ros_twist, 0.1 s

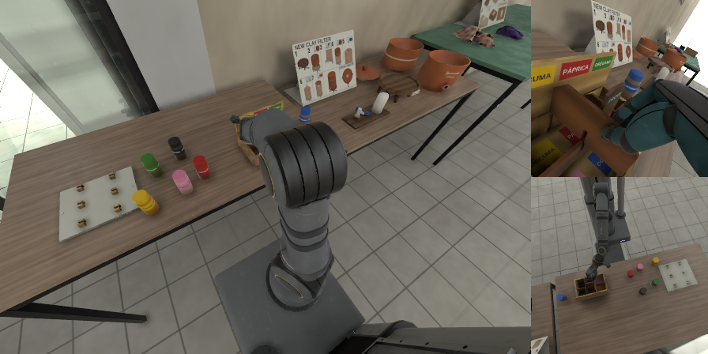R 494 -168 102, 43 -7 -90, 22 -96 18, 0, tips 16 33 104, 17 44 105, 4 41 105. Base. Camera 3 121 595, 52 -30 -80, -50 -86 0

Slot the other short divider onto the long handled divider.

twist: {linear: {x: 0.000, y: 0.001, z: -0.086}, angular: {x: 0.00, y: 0.00, z: 0.00}}
gripper: {position: 0.000}
thumb: {thumb_x: 0.000, thumb_y: 0.000, thumb_z: 0.000}
index: {index_x: 0.000, index_y: 0.000, index_z: 0.000}
middle: {middle_x: 0.000, middle_y: 0.000, middle_z: 0.000}
cmd_vel: {linear: {x: 0.000, y: 0.000}, angular: {z: 0.00}}
